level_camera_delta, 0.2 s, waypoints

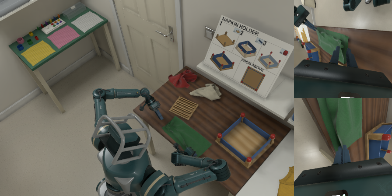R 74 1582 755, 52 75 41, 59 -66 47, 2. L -125 1542 1029, 43 71 -55, -35 70 63, 22. Base. Camera 2369, -11 78 61, 99 14 0

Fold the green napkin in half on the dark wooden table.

R500500500500500500501 L504513503486487501500 B500500500
